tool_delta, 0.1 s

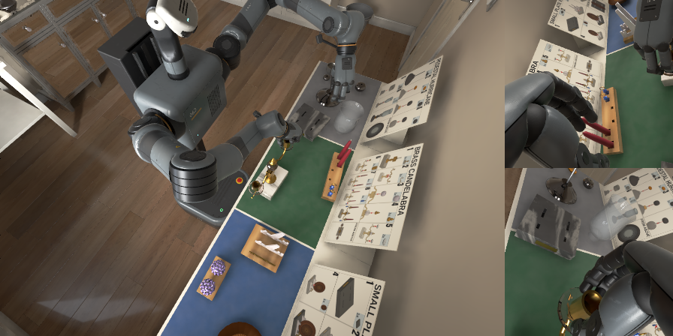R 136 810 531, -1 100 -4, 84 3 54, 31, tips 16 23 123, 26 70 125, 6 71 125, -13 40 64. L 305 673 658, 5 100 3, -4 -3 100, 39, tips 17 -19 124, 26 -74 125, 6 -75 125, -13 -40 66. Base. Camera 996, 0 89 45, 100 0 0

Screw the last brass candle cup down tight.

R499501499500501476501t500500500i500500500m500500500r500500501 L500501500500500500501t500500500i500500500m500500500r500500500 B500500500
